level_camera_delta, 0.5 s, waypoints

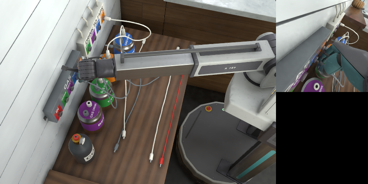R -256 1090 691, -34 93 -10, 13 15 98, 9, tips 14 34 122, 23 57 122, 5 59 122, -8 28 64, -18 31 56. Base. Camera 2155, 0 87 49, 100 0 0

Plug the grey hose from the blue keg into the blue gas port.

R499500504497490490491t504522491i499496499m500488494r500500499l501500501 B500500500
